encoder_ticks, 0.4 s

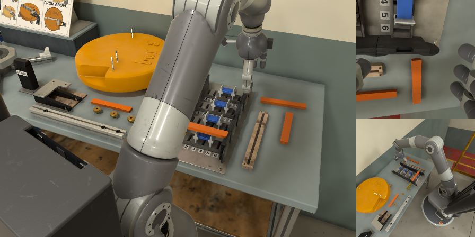R joints 2 30 14 82 -30 66 -20, 722 69 123, 23 -2 -97, 93 29 21, 115, tips 0 -74 176, 30 64 178, 0 64 178, -30 65 178. Torso joints 654. Base. Camera -173 -279 672, 62 47 -63, 60 -80 0
2073,2386,2202,2982,1706,2802,1816,115,0,-74,176,30,64,178,0,64,178,-30,65,178,654,0,0,2048

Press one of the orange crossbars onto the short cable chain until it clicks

2181,2329,2205,3132,1785,2471,1819,82,0,-59,176,30,44,178,0,44,178,-30,45,178,654,0,0,2048
